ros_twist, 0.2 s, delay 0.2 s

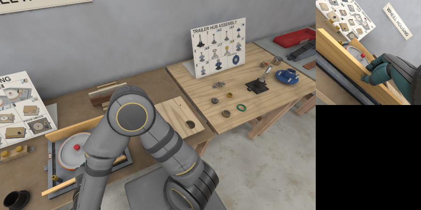R 263 300 880, 39 0 -92, 92 0 39, 7, tips 13 29 105, 18 48 106, 3 49 105. Base. Camera 8 128 1483, 57 -26 -78, -41 -91 0

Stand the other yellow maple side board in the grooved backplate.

twist: {linear: {x: -0.001, y: -0.002, z: -0.026}, angular: {x: -0.01, y: 0.02, z: -0.04}}
gripper: {position: 0.000}
thumb: {thumb_x: 0.000, thumb_y: 0.000, thumb_z: 0.000}
index: {index_x: 0.000, index_y: 0.000, index_z: 0.000}
middle: {middle_x: 0.000, middle_y: 0.000, middle_z: 0.000}
cmd_vel: {linear: {x: 0.000, y: 0.000}, angular: {z: 0.00}}
